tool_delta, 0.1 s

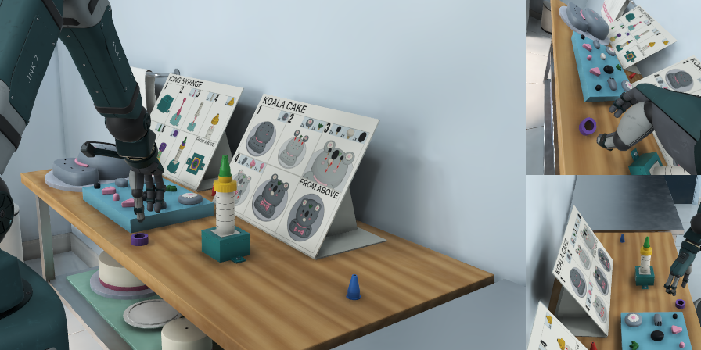R -234 411 1215, -3 100 1, 22 0 98, 46, tips 15 16 124, 21 78 125, 4 77 125. Base. Camera 1285, 0 27 96, 100 -1 0

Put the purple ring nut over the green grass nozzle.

R512498511500501499499t500500500i500500500m500500500 B500500500
